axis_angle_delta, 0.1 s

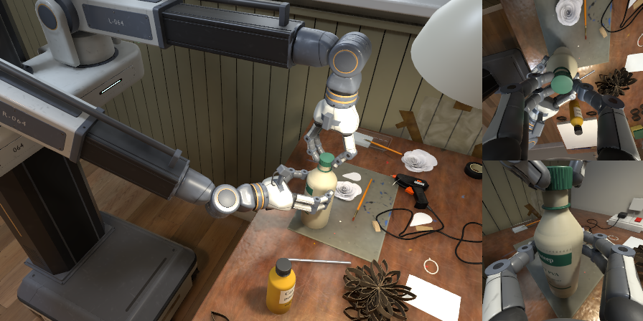R 731 140 135, 67 72 -17, 73 -68 0, 61, tips 0 -44 145, 12 34 147, -12 34 146. L 736 147 223, -1 0 -100, 96 -28 -1, 23, tips 0 21 145, 12 -20 146, -12 -19 146. Camera 830 -484 750, -33 67 -66, 90 44 0

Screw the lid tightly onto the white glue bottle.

right position: 0.0 0.0 -0.1; rotation: -0.96 -0.24 -0.11 0.1; gripper: 4.7; thumb: 0.0 3.7 -1.0; index: 0.0 -3.1 -0.8; middle: 0.0 -3.0 -0.8
left position: 0.0 0.0 -0.6; gripper: 0.8; thumb: 0.0 -2.2 -0.9; index: 0.0 1.9 -0.7; middle: 0.0 1.8 -0.7
